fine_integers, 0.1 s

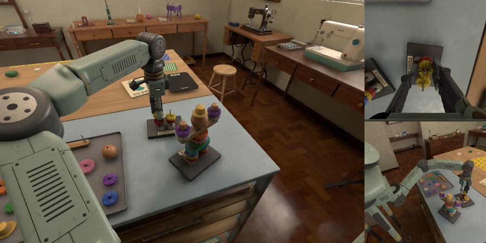R 750 -215 935, 0 0 -100, 98 -18 0, 33. Base. Camera 231 -41 1338, 67 -37 -64, -48 -88 0
74954,-21535,93517,24128,20103,43,3346,0,0,0

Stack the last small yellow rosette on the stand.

74954,-21534,91917,24123,20112,5,2535,0,-5,-1
